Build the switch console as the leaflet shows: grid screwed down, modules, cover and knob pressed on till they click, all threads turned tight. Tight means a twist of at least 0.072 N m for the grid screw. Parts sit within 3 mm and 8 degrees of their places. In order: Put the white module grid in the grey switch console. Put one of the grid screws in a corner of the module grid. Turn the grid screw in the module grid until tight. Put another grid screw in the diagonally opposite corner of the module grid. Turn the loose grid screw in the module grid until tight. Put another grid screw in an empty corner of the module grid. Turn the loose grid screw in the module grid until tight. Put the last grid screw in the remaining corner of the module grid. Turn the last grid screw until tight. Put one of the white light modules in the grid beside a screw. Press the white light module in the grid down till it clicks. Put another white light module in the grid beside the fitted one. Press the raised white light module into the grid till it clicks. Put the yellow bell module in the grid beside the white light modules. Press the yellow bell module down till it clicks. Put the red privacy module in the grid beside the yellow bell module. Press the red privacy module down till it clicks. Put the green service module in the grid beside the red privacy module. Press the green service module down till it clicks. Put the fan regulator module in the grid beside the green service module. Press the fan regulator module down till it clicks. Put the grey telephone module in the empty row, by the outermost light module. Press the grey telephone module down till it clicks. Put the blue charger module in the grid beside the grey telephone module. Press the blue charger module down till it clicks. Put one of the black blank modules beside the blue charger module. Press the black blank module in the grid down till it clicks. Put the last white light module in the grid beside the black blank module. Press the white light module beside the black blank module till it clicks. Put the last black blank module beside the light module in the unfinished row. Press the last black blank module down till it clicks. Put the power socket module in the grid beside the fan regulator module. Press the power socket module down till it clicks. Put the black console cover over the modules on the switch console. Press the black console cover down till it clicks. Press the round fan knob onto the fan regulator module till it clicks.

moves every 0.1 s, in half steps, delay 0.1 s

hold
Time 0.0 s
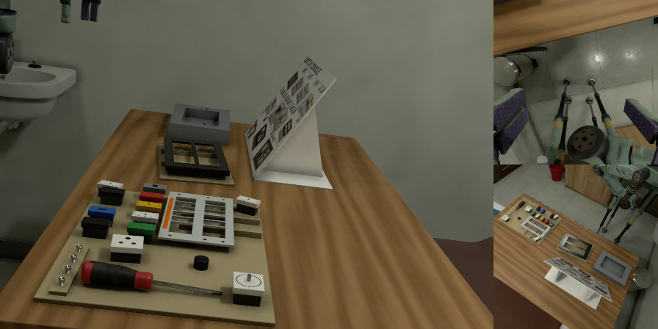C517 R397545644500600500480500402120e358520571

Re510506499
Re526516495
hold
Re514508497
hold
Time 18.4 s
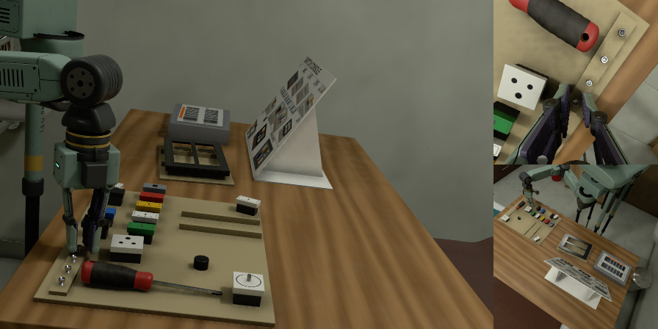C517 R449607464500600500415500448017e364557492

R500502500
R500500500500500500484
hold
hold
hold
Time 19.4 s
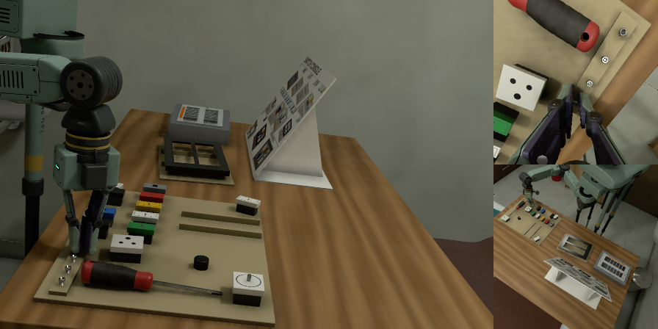C517 R449607464500600500415500448008e364557492

hold
R500482500
R501460502
R504434511500496500500
R509420526500492500500
R524422557500480500500
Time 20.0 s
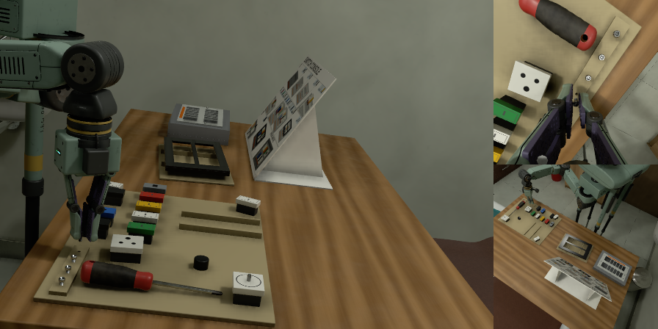C517 R450597465501600500416500446008e365551493

R534436588501466502500
R542460610501458502500
R540480617501456502500
R539492620502454499500e531490491
R539498624502452499500e541488490
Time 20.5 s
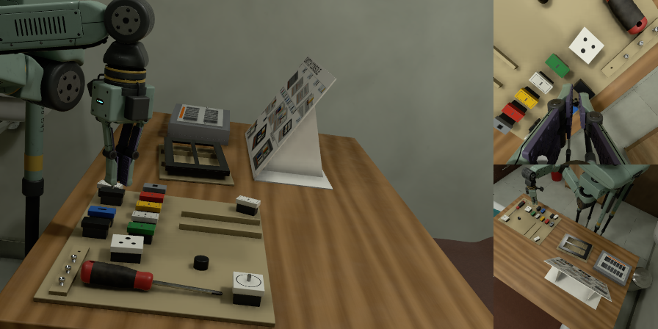C517 R460585494500600499441499419008e372545492

R536502623503454501500
R535502626503454501500
R530502625502454499500
R528500626502452499500e575486489
R527500626504452501500e585482494
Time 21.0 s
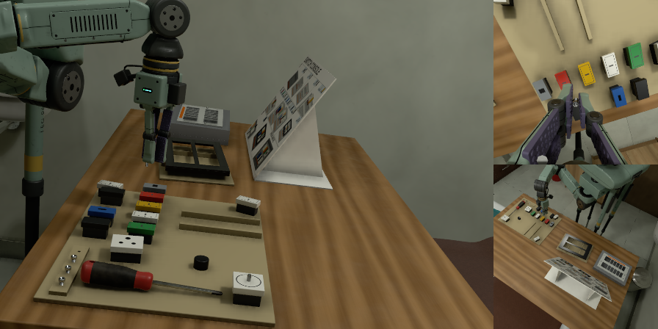C517 R468585523500600498475499403008e389541489

R526502631504452501500e597480498
R522502630502452499500e603480505
R519502629502454499500e610478513
R516500628502454499500e616478524
R514502633502452499500e641502528
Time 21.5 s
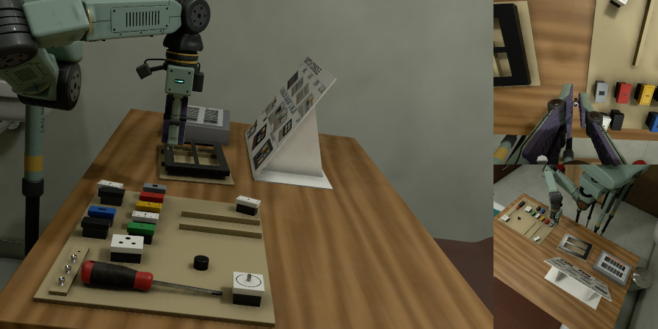C517 R474585556500600499517499401008e416535491

R511502631502452499500e645508539
R508502628503454501500e633494556
R506500627503454501500e636506569
R503500632502452499500e639514583
R503502632502452499500e622502596
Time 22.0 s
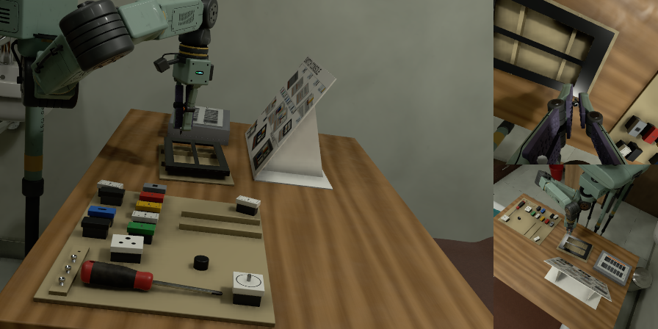C517 R476585590500600499557500418008e453536507

R500500629502454499500e604494606
R496498630502454499500e606516616
R494500631502452499500e597524623
R493502627502454499500e572510623
R489500627502454499500e554500625
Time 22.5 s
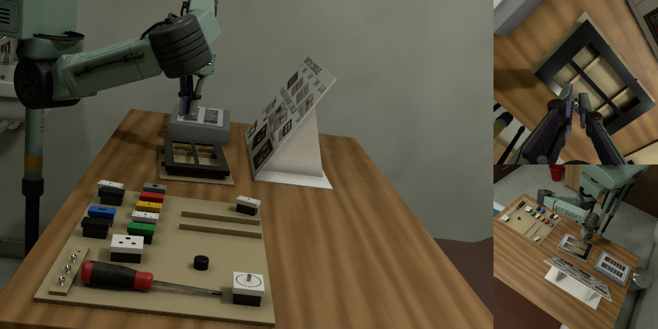C517 R475585624500600499586500449008e479537538

R487502627502454499500e542500627
R486506625502454499500e532502624
R485512611502462499500
R486518596504472499500
R489528573504484499500
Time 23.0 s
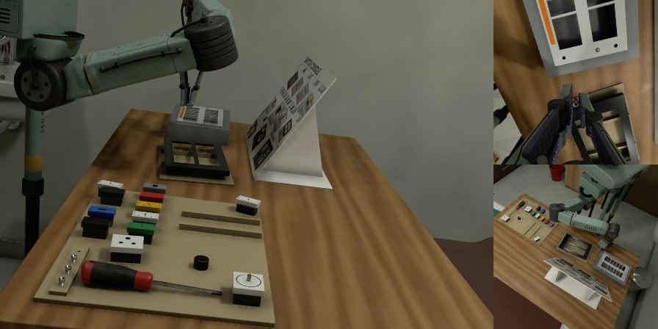C517 R471587658499600499599500487008e487538570

R493536553502492499500
R496532527
R499526511
R503514501
R502506499
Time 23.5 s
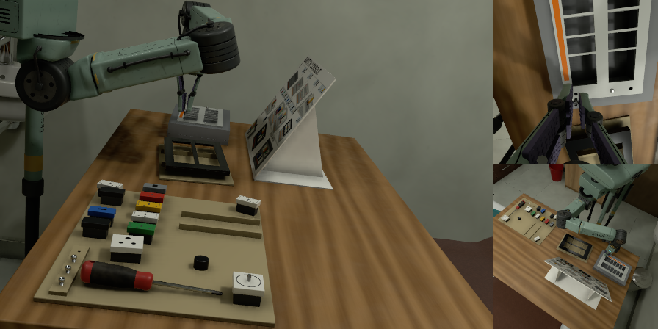C517 R470594665500600500600500491008e488541577

hold
hold
R500506500
R498512501
R498514501
R498512501
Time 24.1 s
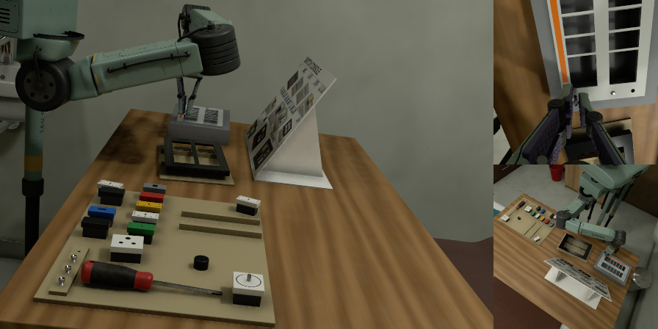C517 R470596665500600500600500490008e488542577

R500510500
R501510502
R501510502
R500510500
hold
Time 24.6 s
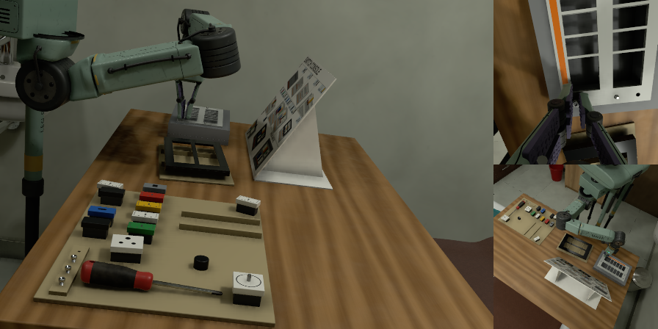C517 R470599665500600500600500490008e488543577

R500504500
hold
hold
R502502499500544500500
R504502499500588500500
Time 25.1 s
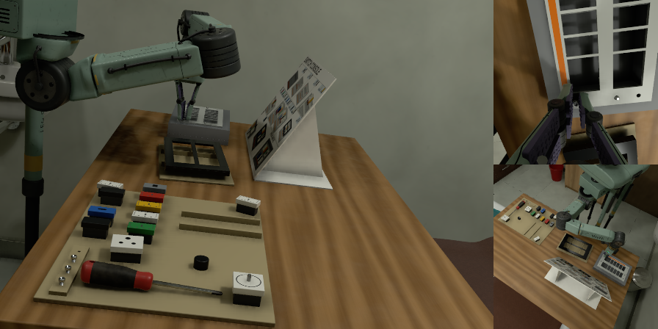C517 R470599665500600500599500488008e488543577

R505502496502610499500e495484491
R505502496502608499500e499498492
R502502495500610500500e500498494
R502502495501610502500e502508495
R500502494501610502500
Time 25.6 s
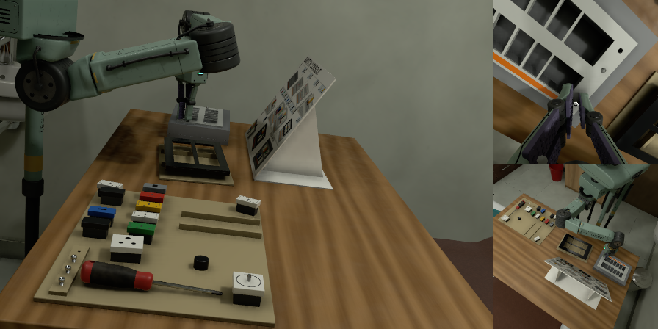C517 R471599664501600500546500411008e488541575

R500502494501610502500e500502494
R498502494500610500500e502504495
R496502495500610500500
R496502495500612500500e501502497
R494502496500610500500e501504497
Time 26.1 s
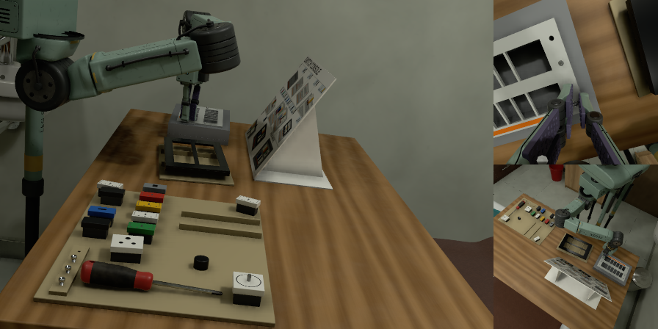C517 R471599662500600500442500418008e487540574

R495502498501610502500e503508497
R493502498500608500500e502504499
R494502500502610499500
R494502500502610499500e500502500
R494502502500608500500e501504502
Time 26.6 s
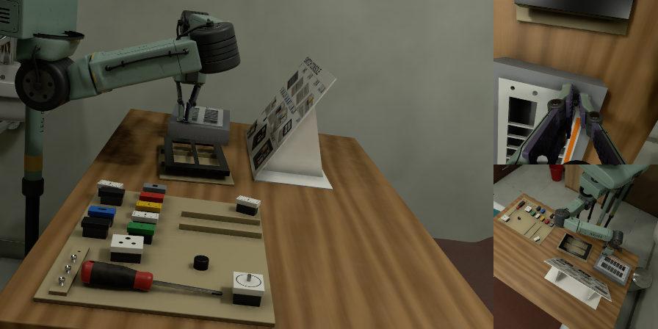C517 R469599662500600500400500494008e487540573

R495502504501608502500e502508506
R495502504502608499500e501504504
R496502506502610499500e499498504
R496502506501608502500e502506506
R498502507501608502500e499498504
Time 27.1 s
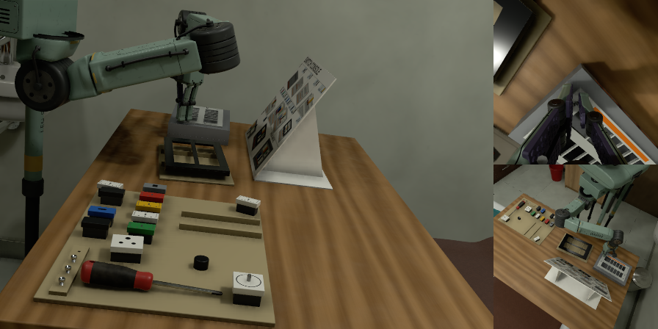C517 R468599662500600500440500580008e487540574

R498502507500610500500e500502506
R500502506502608499500e501504504
R502502506502610499500e500502506
R502502506500610500500e502506506
R504502505500610500500
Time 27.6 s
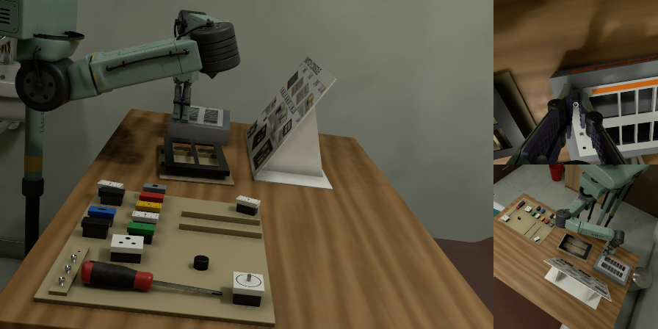C517 R468599664500600500535500594008e487541576

R504502505500602500500e494484502
R503502503500564500500
R503502501500526500500
hold
hold
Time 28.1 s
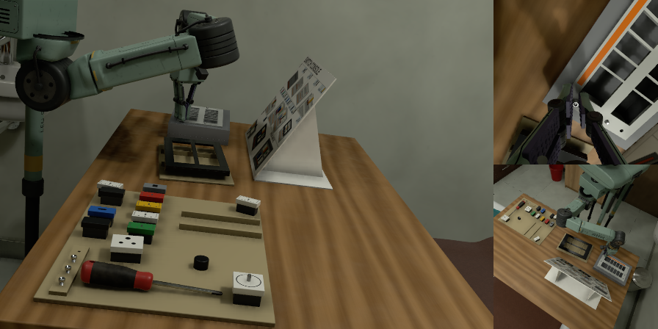C517 R468599665500600500581500558008e487538576

R500502500500498500510
R500502500500498500507
hold
hold
R500498500500492500500
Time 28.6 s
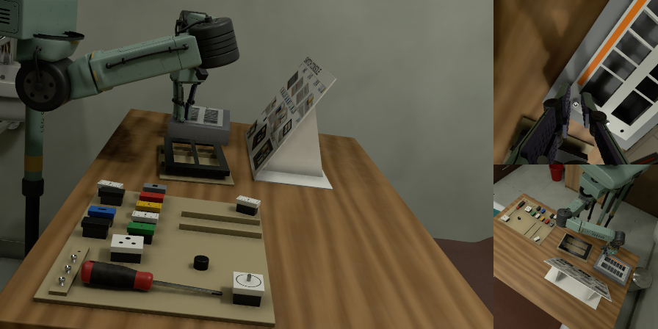C517 R468599665500600500581500559015e487538576

R499498498500454500500
R497500497500410500500
R496500495500388500500
R497500492500382500500
R499500492500382500500e512540498
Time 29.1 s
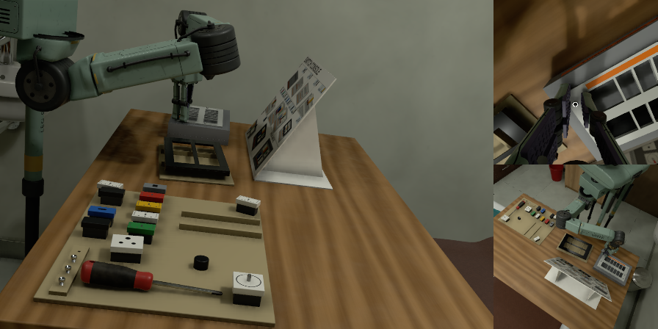C517 R468599664500600500530500595015e489544576

R500500494500382500500e511540501
R502500495500384500500
R502500495500382500500
R504502494500384500500e504516499
R505502496499384498500e499498498
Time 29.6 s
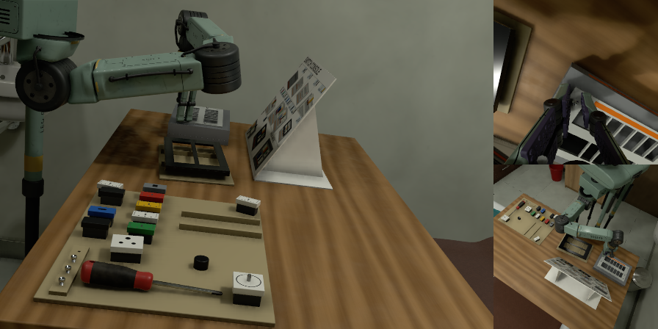C517 R468599662500600500431499573015e491552576

R506500498499384498500
R506500498500384500500e502510499
R506500500498382501500e499494498
R507500502500382500500
R505498502500384500500
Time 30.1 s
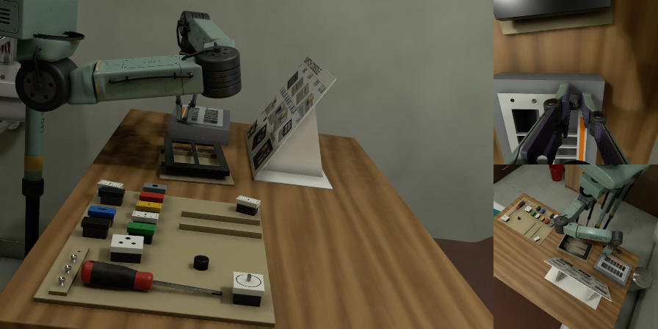C517 R470599662500600500403500475015e491552575

R505500502500384500500e498494501
R504500505499382498500
R504500505499384498500
R502502506500382500500e499494503
R502500506500382500500
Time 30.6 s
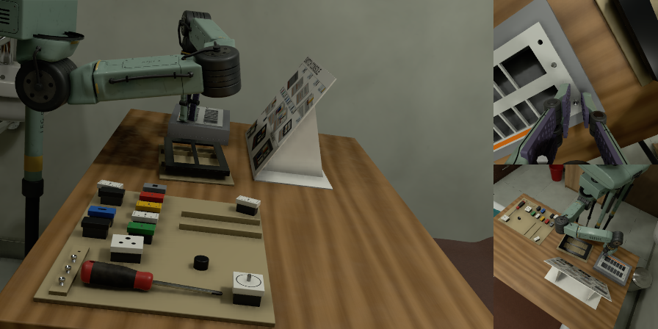C517 R471599663500600500474500403015e491553576

R498498507500382500500
R496502508500384500500e499498509
R498500507499386498500e498488505
R497498503499384498500
R495500504500384500500
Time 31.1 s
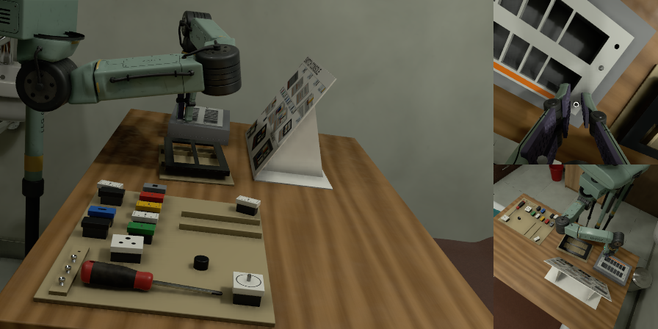C517 R470599665500600500572500430015e491553578

R496502501500392500485
R496500501500432500500
hold
R500500500500496500500
hold
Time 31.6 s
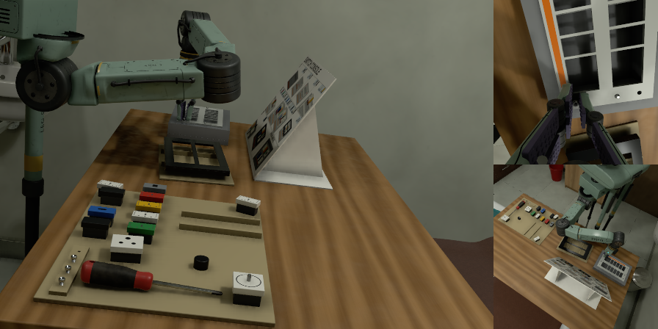C517 R470599665500600500599500486008e491556579

hold
hold
hold
R502500499500544500500
R504500499500588500500
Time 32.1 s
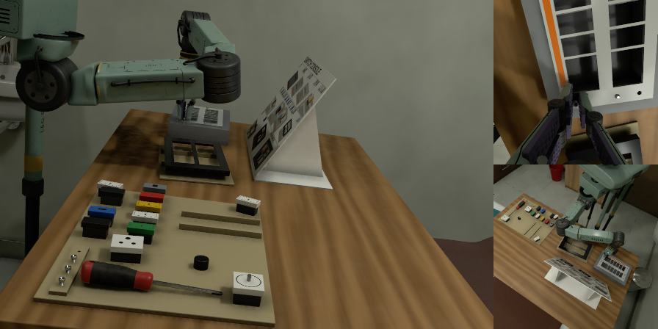C517 R470599665500600500599500483008e491556579

R506500498500608500500
R505500496500610500500
R502500495500610500500
R502500495500610500500
R501500496500608500500
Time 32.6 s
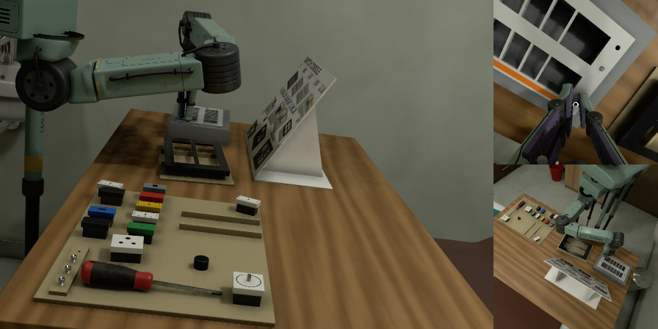C517 R471599664500600500541500409008e490549576

R500500494500610500500
R498500494500610500500
R498500494500612500500
R496500495500612500500
R494500496500608500500e499494496
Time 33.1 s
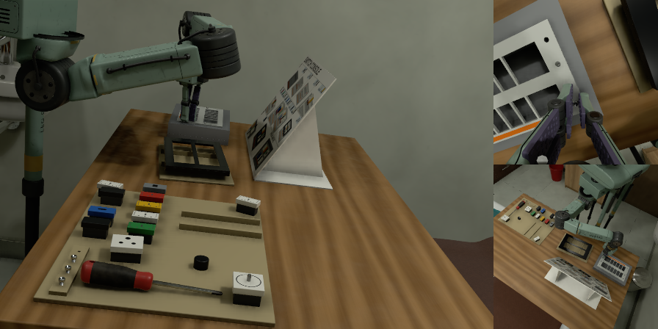C517 R471599663500600500445500416008e487541574

R495500498500608500500
R493500498500608500500e501502497
R494500500502610499500e501504497
R494500500502612499500e499500498
R494500502501610502500e501506504
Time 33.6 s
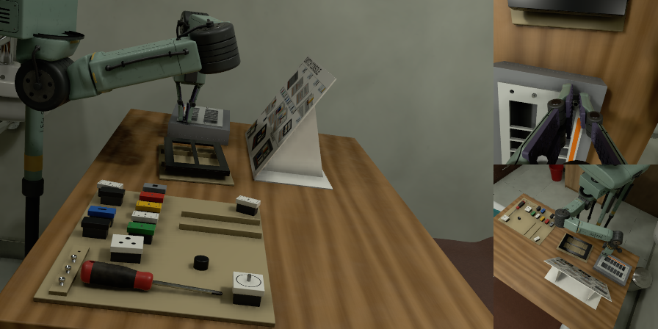C517 R469599662500600500400500500008e487540573

R494500502501610502500
R495500504500610500500e499498504
R496500506500608500500e502504506
R496500506500610500500e500502506
R498500507502610499500e502506506
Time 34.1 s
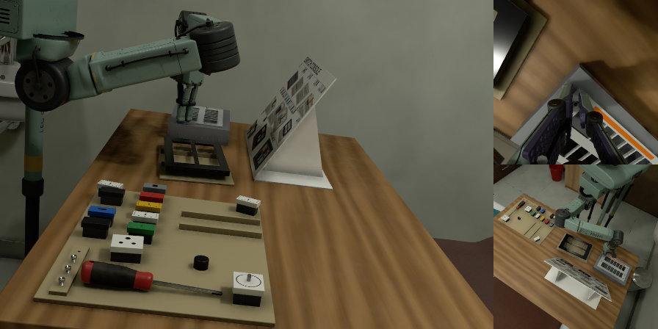C517 R468599663500600500445500584008e487540575

R498500507502612499500
R500500506500612500500e500500506
R500500506500610500500e502506506
R502500506500602500500
R501500504500564500500
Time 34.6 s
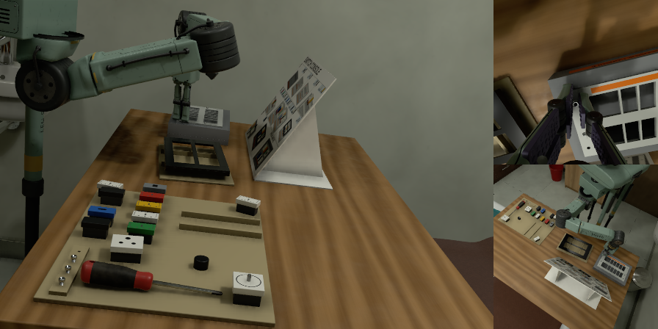C517 R468599664500600500549500587008e487540576

R501500502502524499500
hold
R500500500500500500500
R500500500500500500510
R500500500500500500507
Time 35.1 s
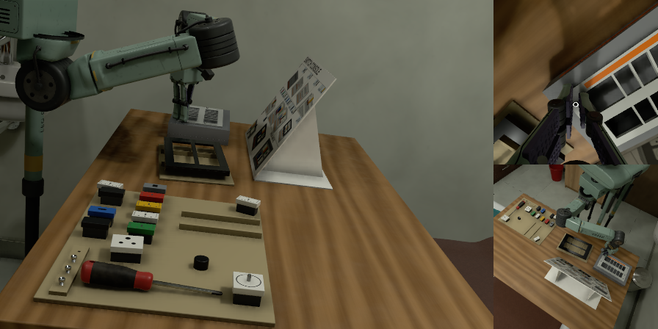C517 R468599664500600500558500581007e487538576

hold
R500500500
R500500500500492500500
R499500498500456500500
R498500494500416500500
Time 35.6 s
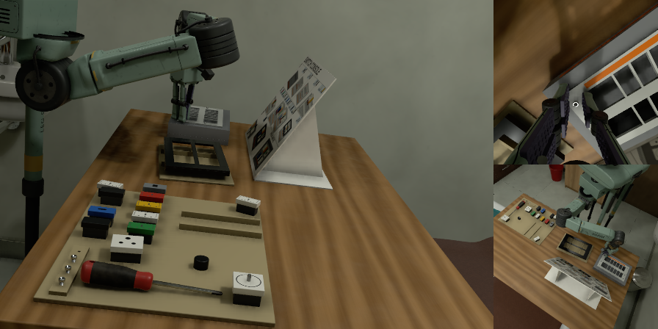C517 R468599664500600500554500584015e487539576

R498500494500394500500e513538500
R500500494500390500500
R501500496500390500500
R502500495499390498500
R502500495499390498500e509534501
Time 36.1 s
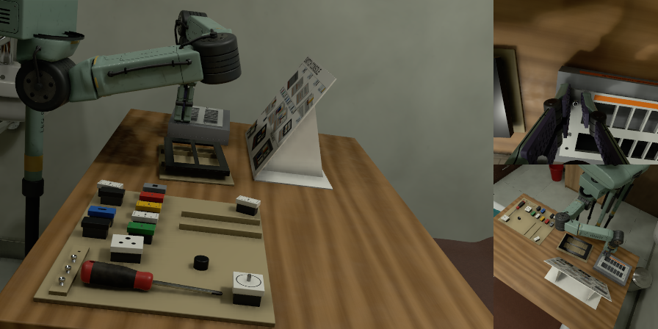C517 R468599663500600500462500593015e490548575

R502500495498390501500
R505500496498390501500
R506500498500392500500e499494496
R506500498500390500500
R506500500500390500500
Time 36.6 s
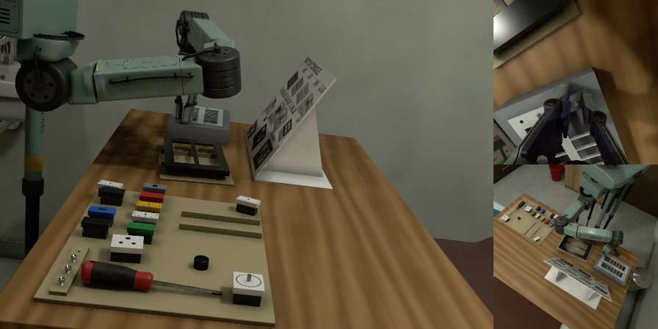C517 R469599662500600500402500518015e491552575

R507502502500390500500e499496498
R505500502500390500500
R505498502499390498500
R504502505500392500500e499500504
R504502505500390500500e497488499
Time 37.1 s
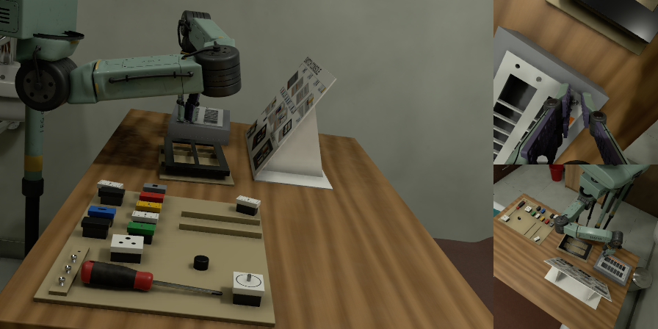C517 R470599662500600500431500428015e491553576

R502498506500390500500
R500500506500388500500
R500500506500390500500e499496504
R499500504499388498500
R499498504499388498500
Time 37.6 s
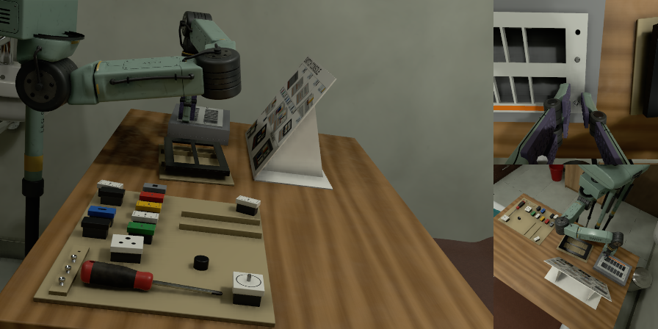C517 R471599664500600500523500403015e491552577

R496502506500390500500e501510508
R498500505500390500500e496484501
R494500502500388500500
R494500502500398500485
R496502501500434500500
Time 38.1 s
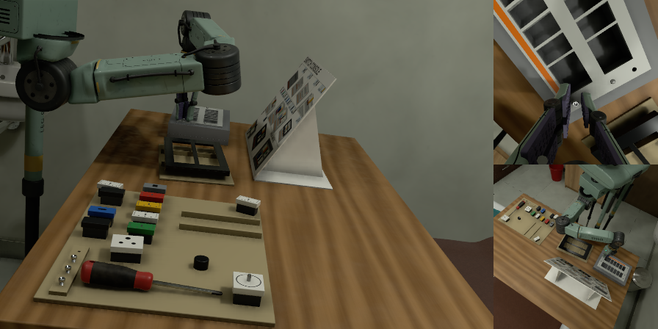C517 R470599665500600500597500475015e491554578

R500500500500476500500
hold
R500500500500500500500
hold
hold
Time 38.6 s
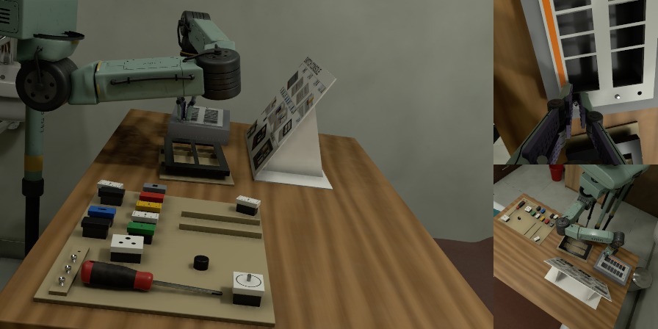C517 R470599665500600501599500486008e491555578

hold
hold
hold
R502500499500544500500
R504500499500588500500
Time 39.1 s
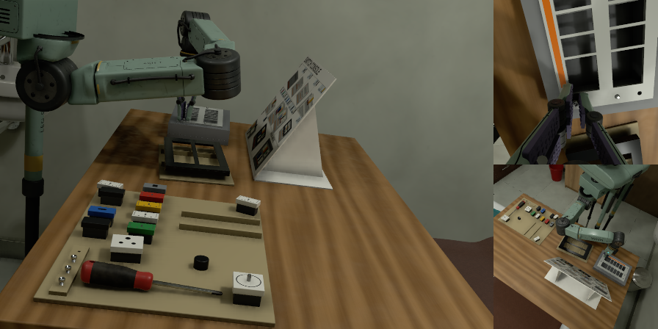C517 R470599665500600500599500483007e491554578

R505500496500608500500
R505500496500610500500
R502500495500610500500
R502500495500608500500
R500500494500610500500
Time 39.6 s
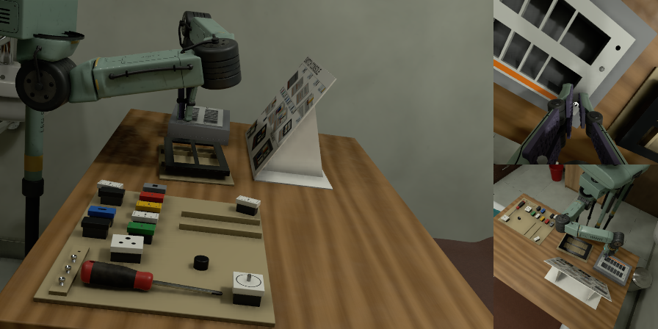C517 R471599664500600500542500409007e489547576

R500500494500612500500
R498500494500608500500
R496500495500608500500e495482491
R496500495500610500500e499496496
R494500496500612500500
